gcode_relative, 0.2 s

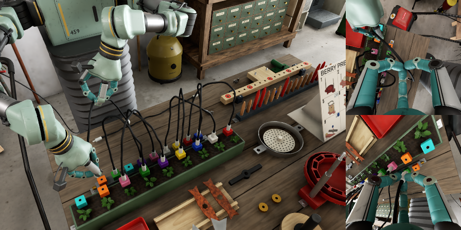R 643 -176 182, 3 29 -96, -90 -40 -15, 7, tips 0 -13 144, 9 5 143, -9 6 144. L 514 -99 318, 0 -45 -89, -69 -64 32, 3, tips 0 11 133, 6 -5 131, -7 -6 133. Base. Camera 1106 -185 802, -62 36 -70, 51 86 0

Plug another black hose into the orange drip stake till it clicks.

T1 G91 G1 X3.8 Y0.5 Z-15.5 A0.0 B0.0 C0.0 S20.2
T2 G91 G1 X6.6 Y-5.6 Z-7.6 A-0.1 B3.1 C5.7 S0.0
